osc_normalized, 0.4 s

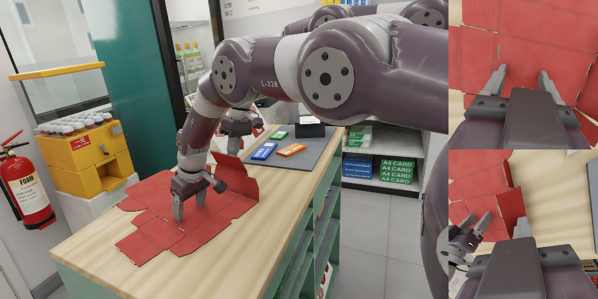R 655 -109 99, 17 22 -96, -3 -97 -23, 0. L 662 79 19, 33 0 -94, -1 -100 0, 70. Base. Camera 117 446 432, 66 -65 -37, -73 -67 -14

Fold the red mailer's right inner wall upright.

[-0.004, -0.110, 0.058, -0.047, -0.011, 0.002, 1.00, 0.012, 0.016, 0.110, 0.001, -0.013, 0.001, 0.14, -0.001, 0.000, -0.001]
